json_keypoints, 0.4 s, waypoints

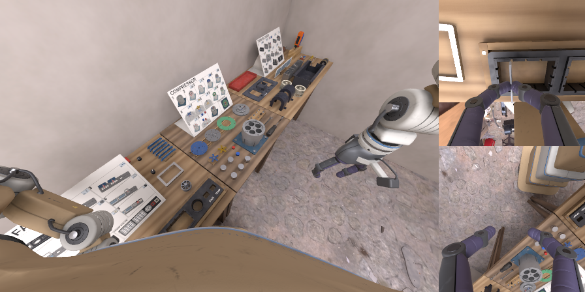R 293 -301 333, 0 0 -100, -9 100 0, 50, tips 0 -34 146, 0 33 147. L 36 263 77, -6 -6 -100, 83 -55 -2, 0, tips 0 6 145, 0 -8 146. Base. Camera 86 6 728, 58 5 -81, 8 -100 0
{"right": {"points": [292.9, -301.3, 452.6, 295.9, -336.3, 332.6, 289.6, -266.7, 332.5], "thumb": [0.0, -33.6, 146.0], "index": [0.0, 32.9, 146.5]}, "left": {"points": [43.1, 270.2, 196.4, 44.7, 257.9, 76.6, 28.1, 269.0, 76.9], "thumb": [0.0, 6.0, 145.2], "index": [0.0, -7.6, 145.8]}, "base": [0.0, 0.0, 0.000]}

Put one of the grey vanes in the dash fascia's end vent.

{"right": {"points": [293.3, -301.0, 452.4, 296.4, -336.1, 332.5, 290.1, -266.6, 332.3], "thumb": [0.0, -33.9, 145.7], "index": [0.0, 32.5, 146.1]}, "left": {"points": [41.9, 270.7, 185.7, 43.8, 256.9, 66.1, 27.4, 268.3, 66.2], "thumb": [0.0, -8.8, 137.8], "index": [0.0, 14.6, 134.1]}}
